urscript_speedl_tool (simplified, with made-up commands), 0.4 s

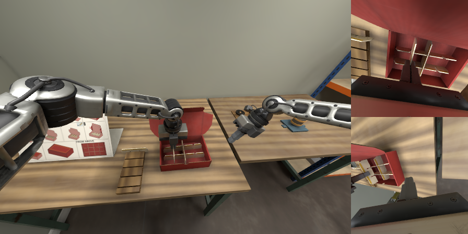R 250 426 322, -47 88 -4, 88 47 8, 0. L -11 454 309, 0 100 0, 100 0 9, 1. Base. Head -6 42. Camera 537, 0 67 74, 100 0 0

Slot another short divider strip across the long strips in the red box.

right: speedl(in_tool([0.000, 0.000, 0.000, 0.00, 0.00, 0.00]), a=5)
right: rq_move(255)
left: speedl(in_tool([0.000, 0.000, 0.019, 0.00, 0.00, 0.00]), a=5)
left: rq_move(254)
set_base([0.000, 0.000, 0.000])
set_head([0.00, 0.00])
